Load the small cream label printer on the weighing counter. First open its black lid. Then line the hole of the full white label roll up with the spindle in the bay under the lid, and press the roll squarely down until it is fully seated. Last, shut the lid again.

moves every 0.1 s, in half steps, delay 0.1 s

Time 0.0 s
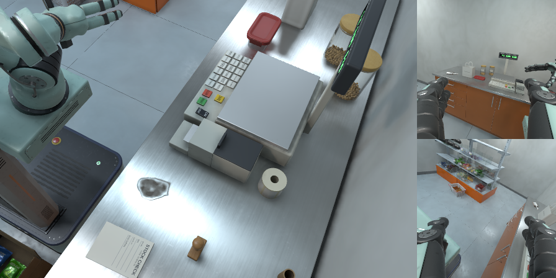C559 R428652426506551586597476507152t500408677i515590678m485590678e340599391 L359635529598509484485482403152t500592677i515409678m485409678e258588468

hold
R510504494t500504500i500497500m500497500
R523508483t500507500i500493500m500493500
R539516469503500499500t500510500i500490500m500490500
R550524457504500500500t500510500i500490500m500490500
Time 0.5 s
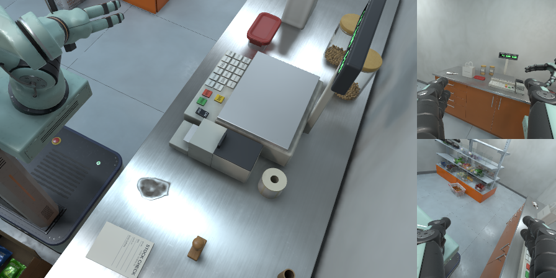C559 R432654423506550586597476507145t500416677i515583679m485583679e346597387 L359635529598509484485482403152t500592677i515409678m485409678e258588468

R562532444507502499500t500509499i500490499m500490499e582476449
R566536436509504500500t500507499i500490499m500490499e593478445
R566538436512512504500t500506500i500490500m500490500e591482453
R559538441513522509500t500506500i500490500m500490500e579486472
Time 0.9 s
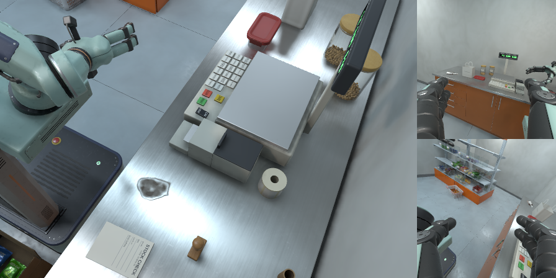C559 R446661410508544590597477503121t500426676i515570678m485570678e365592375 L359635529598509484485482403152t500592677i515409678m485409678e258588468

R554536445512528516500t500507500i500489500m500489500
R552532450513530518500t500508500i500490500m500490500
R551530452513530518500t500508500i500495500m500495500
R550530454513530518500t500508500i500497500m500497500
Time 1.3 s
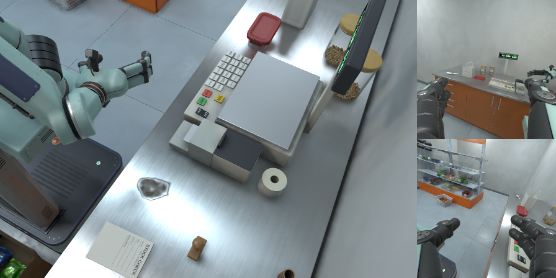C559 R457668400521536591598490482101t500435677i515558678m485558678e380590372 L359635529598509484485482403152t500592677i515409678m485409678e258588468

R548528458512530520500t500497500
R547526459513530523500t500504501i500492500m500492500e573494503
R548524462513528523500t500499500i500499500m500499500
R548524462510528524500t500505500
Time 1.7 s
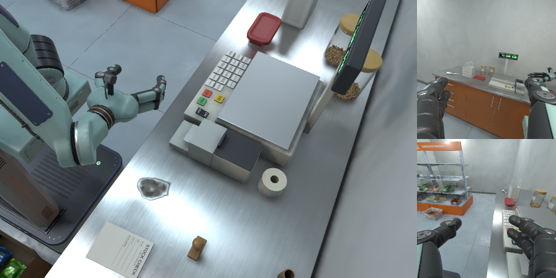C559 R468673391533532589592508462093t500438677i515554678m485554678e396590371 L359635529598509484485482403152t500592677i515409678m485409678e258588468

R547522464507528524500t500504499
R546522466507528524500
R547520468506526526500t500502500
R548520469506526526500
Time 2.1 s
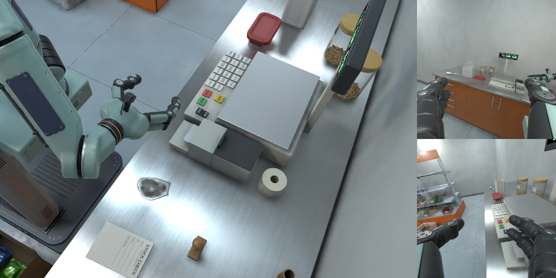C559 R478678384544534583580527447092t500442676i515556678m485556678e408590373 L359635529598509484485482403152t500592677i515409678m485409678e258588468

R548518469504526527500
R547516471504526527500
R548514474501526528500
R547514475499526527500
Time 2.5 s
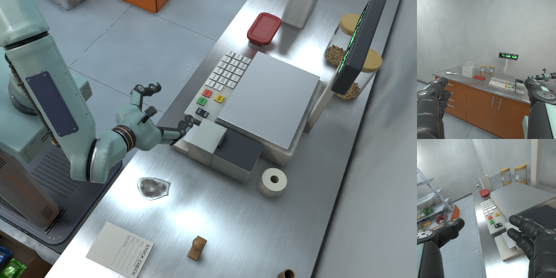C559 R488682377550541576562543435092t500442677i515556678m485556678e418590377 L359635529598509484485482403152t500592677i515409678m485409678e258588468

R548512474499528527500
R549510476499528527500
R549510476497526528500
R550510479495524527500
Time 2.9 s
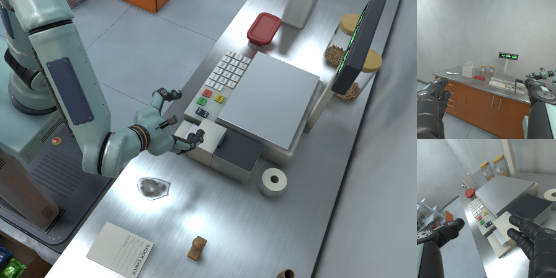C559 R499684372554553565539553425092t500442677i515556678m485556678e427590386 L359635529598509484486482403152t500592677i515409678m485409678e258588468

R550508479493526526500
R550508479493526526500e555510563
R551506482493526526500e552512560
R551504482491526525500e556518564
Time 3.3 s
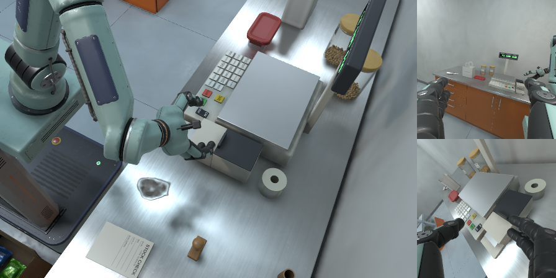C559 R508686368553565554517555418092t500442677i515556678m485556678e435592395 L359635529598509484486482403152t500592677i515409678m485409678e258588468

R549504481491526525500e566526572
R552504483489526524500e567534570
R552504483489526524500
R554502484490528522500
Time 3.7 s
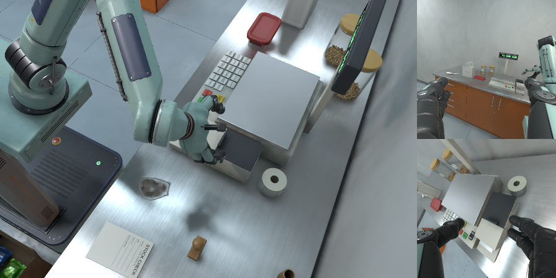C559 R520687363548579538488549414092t500442677i515556678m485556678e451599411 L359635529598509484486482403152t500592677i515409678m485409678e258588468

R554502484489528521500
R554504484489528521500
R555506486489528521500
R556506485489528521500
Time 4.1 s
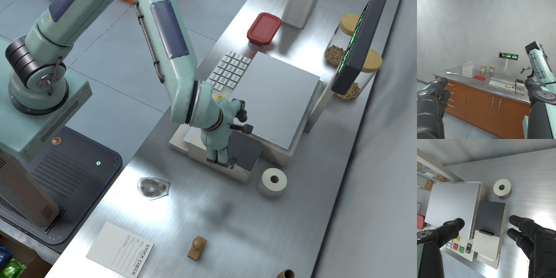C559 R531688360540589522463538415092t500442677i515556678m485556678e464610422 L359635529598509484486482403152t500592677i515409678m485409678e258588468

R559506484487528520500
R560508482488528518500e558574522
R561512483488528518500
R563518484490530519500
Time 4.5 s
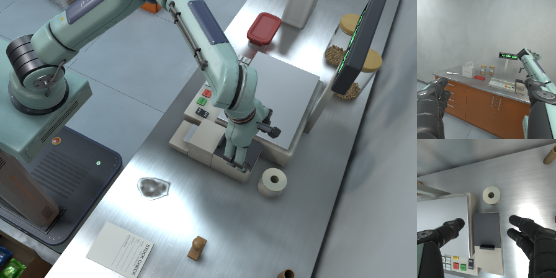C559 R544690356529595507441524423092t500442677i515556678m485556678e476625426 L359635529598509484486482403152t500592677i515409678m485409678e258588468

R565526485491530518500
R566532483491528516500
R560540485492522511500
R551544486494512503500
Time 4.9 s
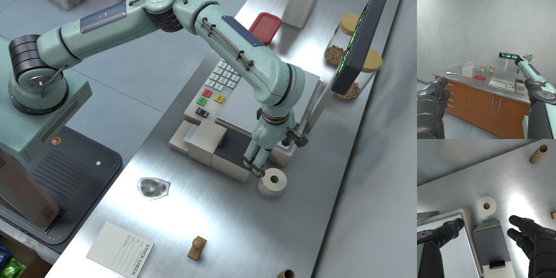C559 R557697352516599496425510435092t500442677i515556678m485556678e486641420 L359635529598509484485482403152t500592677i515409678m485409678e258588468

R538540493496504500500
R525530495
R515518497
hold
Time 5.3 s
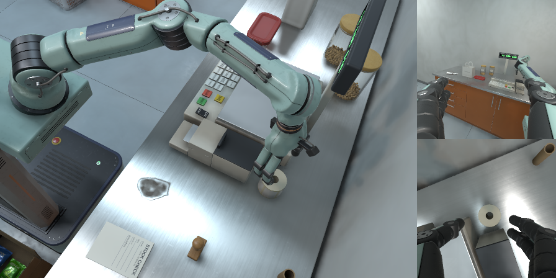C559 R563704351515599494423508436092t500442677i515556678m485556678e489648416 L359635529598509484485482403152t500592677i515409678m485409678e258588468

R502500501
hold
hold
R501514494501504503500e506520492
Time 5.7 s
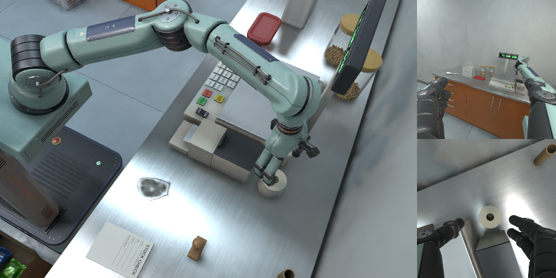C559 R563704351516598494423509436092t500442677i515556678m485556678e489648417 L359635529598509484485482403152t500592677i515409678m485409678e258588468

R503528490502510505500
R504546488502516510500
R506554489503518511500
R503556490502516510500
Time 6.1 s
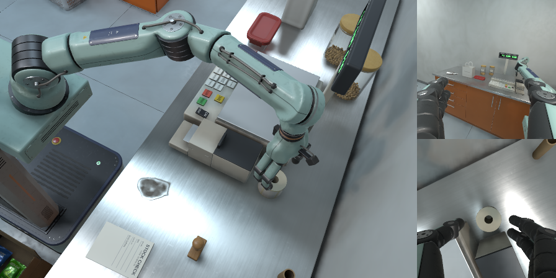C559 R564713349509599494417504444092t500442677i515556678m485556678e491656412 L359635529598509484485482403152t500592677i515409678m485409678e258588468

R502552492501510507500
R502546496
R501538498t500501500i500498500m500498500
R500526500t500504500i500496500m500496500
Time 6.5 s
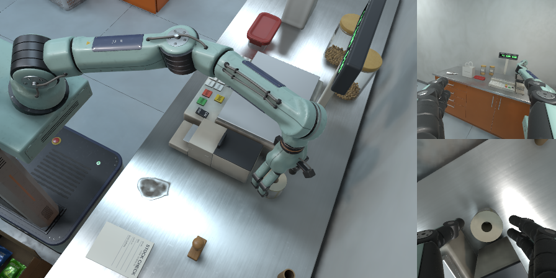C559 R564723348506600494415502448091t500442677i515556678m485556678e493662409 L359635529598509484485482403152t500592677i515409678m485409678e258588468

R500518500
Rt500499500i500499500m500499500
Rt500501500i500499500m500499500
hold
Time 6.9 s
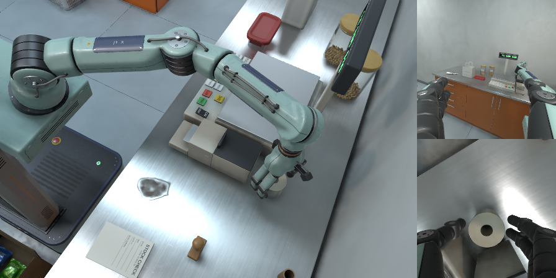C559 R564725348506600494415502448085t500445677i515553678m485553678e493663410 L359635529598509484485482403152t500592677i515409678m485409678e258588468

Rt500504500i500496500m500496500
R500500500t500506500i500493500m500493500
Rt500509500i500490500m500490500
Rt500505500i500495500m500495500
Rt500505500i500495500m500495500
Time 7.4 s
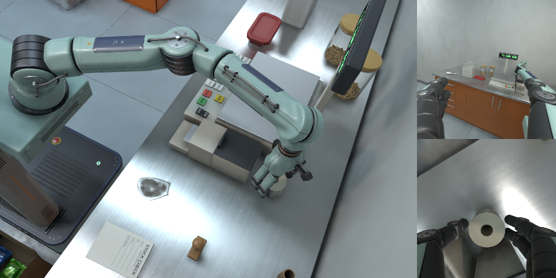C559 R564725348506600494415502448070t500453677i515545678m485545678e493663410 L359635529598509484485482403152t500592677i515409678m485409678e258588468

Rt500501500i500499500m500499500
Rt500505499i500496499m500496499
Rt500512498i500491499m500490499
Rt500519496i500486498m500485498
Rt500518496m500484497
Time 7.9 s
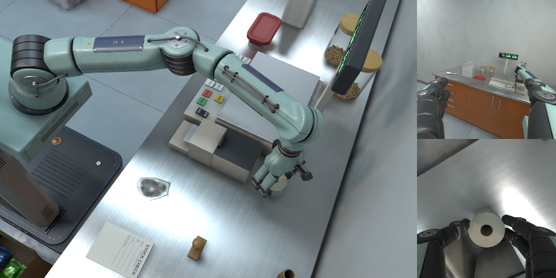C559 R564725348506600494415502448063t500457676i515539677m485544678e493663410 L359635529598509484485482403152t500592677i515409678m485409678e258588468

Rt500518496i500488498m500483497
Rt500516498i500490499m500485498
Rt500514498i500491499m500487499
Rt500512498i500492499m500488499
Rt500511498i500494499m500489499
Rt500512498i500493499m500487498
R500496500t500519496i500488498m500482497
R500492500t500520496i500487498m500481497
R498486495t500521495i500486497
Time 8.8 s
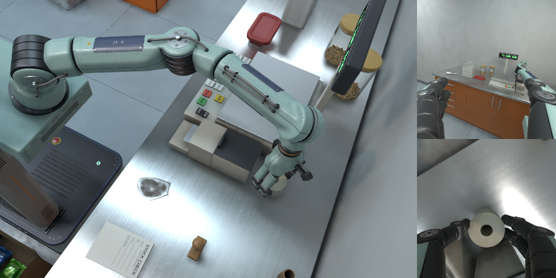C559 R564725348506600494415502448062t500457676i515539678m485544678e493662410 L359635529598509484485482403152t500592677i515409678m485409678e258588468

R495478488500498500500
R486470475500494500500e495486484
R476466460501492498500e495482479
R458470443500490500500e493478480
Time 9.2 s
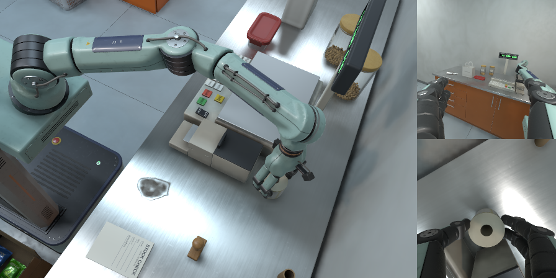C559 R563720344506600494416502446062t500457676i515539678m485544678e492660407 L359635529598509484485482403152t500592677i515409678m485409678e258588468

R443476438500488500500e492472485
R427484445500486500500e493468501
R417488456500486500500
R410492472500488500500
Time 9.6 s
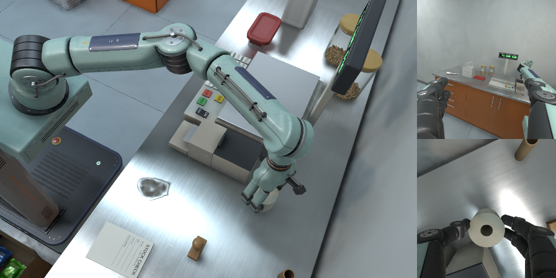C559 R550716332507600495421503438062t500457676i515539678m485544678e490653407 L359635529598509484485482403152t500592677i515409678m485409678e258588468

R406494486499488502500
R404498501499488502500
R404498510499488502500e484460543
R405502520501488503500e484464543
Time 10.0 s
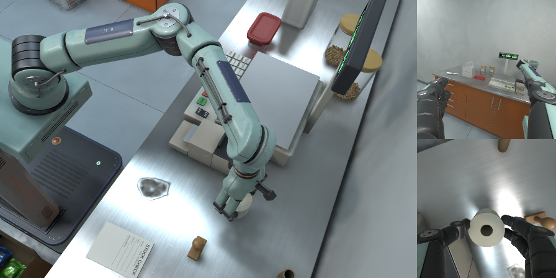C559 R530716330509600495427503431062t500457676i515539678m485544678e487643415 L359635529598509484486482403152t500592677i515409678m485409678e258588468

R412508525500488504500
R425518526501488503500
R440526522501492503500
R462532516499496502500
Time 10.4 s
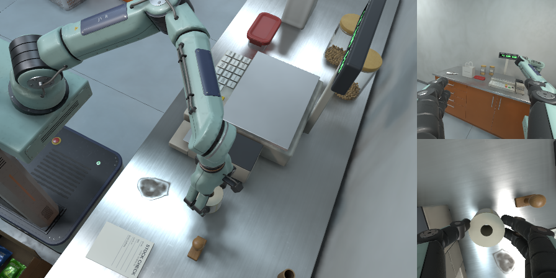C559 R513719334509600496434503425062t500457676i515539678m485544678e483637423 L359635529598509484486482403152t500592677i515409678m485409678e258588468

R479532509
R491526504
R496516500t500515497i500490498m500485498
R497508501t500505499i500496499m500495499
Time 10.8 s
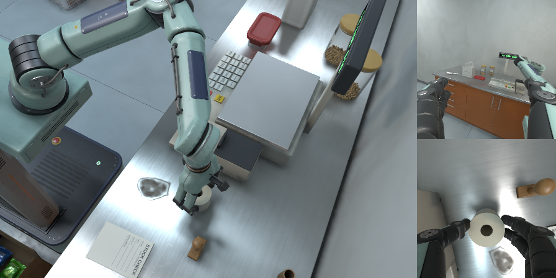C559 R508725336508600496435502424062t500457676i515539678m485544678e484639424 L359635529598509484485482403152t500592677i515409678m485409678e258588468

R499502502t500499500i500501500m500501500
hold
Ri500501500m500501500
Rt500499500i500501500m500501500
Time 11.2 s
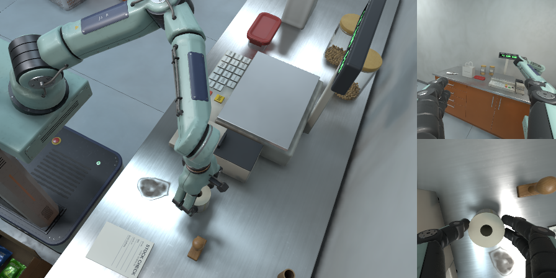C559 R508725336508600496435502424067t500454676i515541678m485546678e484639424 L359635529598509484485482403152t500592677i515409678m485409678e258588468

Rt500498500i500503500m500503500
Rt500493500i500510500m500507500
Rt500492500i500511500m500507500
Rt500495500i500508500m500504500
hold
Rm500499500
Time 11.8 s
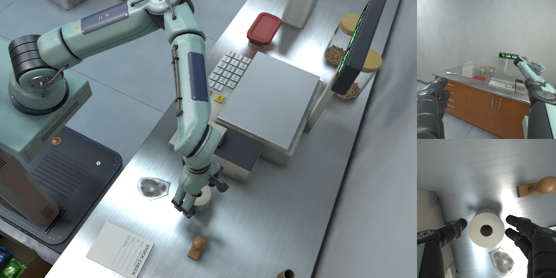C559 R508725336508600496435502424082t500447676i515551678m485552678e484639424 L359635529598509484485482403152t500592677i515409678m485409678e258588468

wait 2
R500488500t500497500i500503500m500503500
R500476500e496492503
R500462504497496496500e489482512
R502454510494492494500
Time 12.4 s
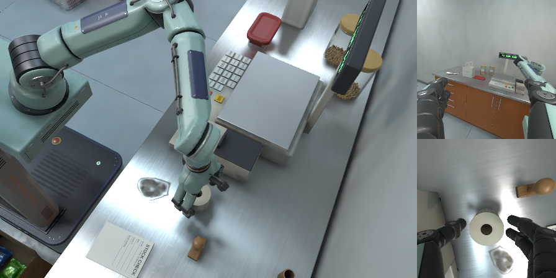C559 R508722336508600496435502424086t500445676i515554678m485554678e483637425 L359635529598509484485482403152t500592677i515409678m485409678e258588468

R503442524490488490500
R503434536485484485500
R506436548483482482500
R507442554483482482500e455472585
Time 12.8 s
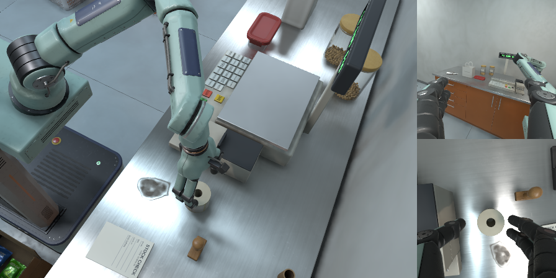C559 R509709342518598488443501418087t500445676i515554678m485554678e475628438 L359635529598509484486482403152t500592677i515409678m485409678e258588468

R510450558483480482500e456486586
R513458561483480482500e455494587
R516472568483480482500
R519486574482482483500
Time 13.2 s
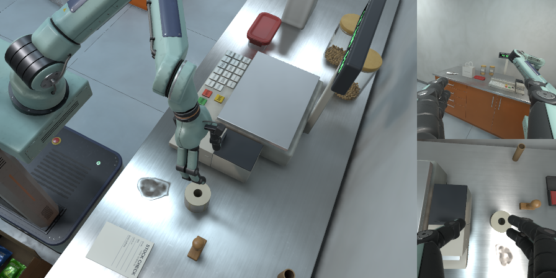C559 R512699354534592479455497411087t500445676i515554678m485554678e465626456 L359635529598509484486482403152t500592677i515409678m485409678e258588468

R523498576483482484500
R526506575483482484500
R524508565487484486500
R520508552490490488500
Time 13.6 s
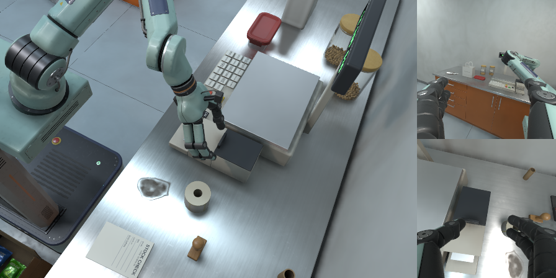C559 R517699370548584474466490406087t500445676i515554678m485554678e456632474 L359635529598509484486482403152t500592677i515409678m485409678e258588468

R513508532495494493500
R506508514
hold
hold
